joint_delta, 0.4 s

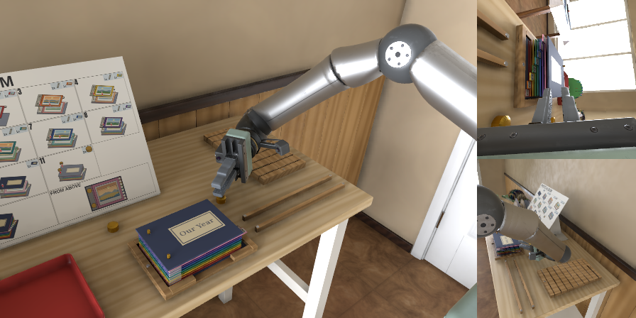R joints -4 62 12 73 60 89 -42, 554 308 71, -48 85 -20, -5 20 98, 14. Torso joints 449. Camera 51 685 536, 65 -54 -53, -61 -79 6

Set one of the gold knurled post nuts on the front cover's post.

R453464458442370500453500
